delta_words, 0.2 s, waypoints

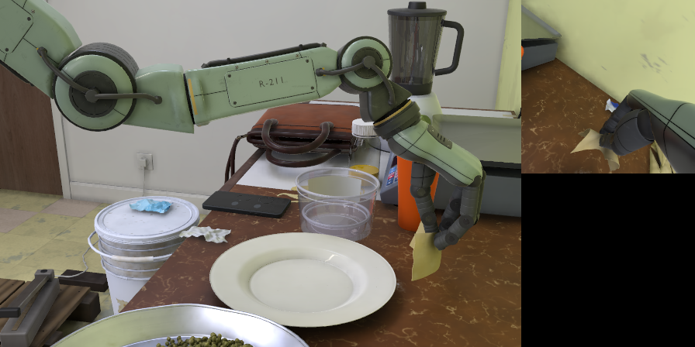R 254 366 765, 0 100 0, 94 0 -33, 0, tips 19 46 149, 27 60 150, 5 58 150, -16 59 146. Camera 460, 0 34 94, 100 1 0

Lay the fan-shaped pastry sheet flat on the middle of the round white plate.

R right 0 open 1t505537483i499478490m501491495r500501500
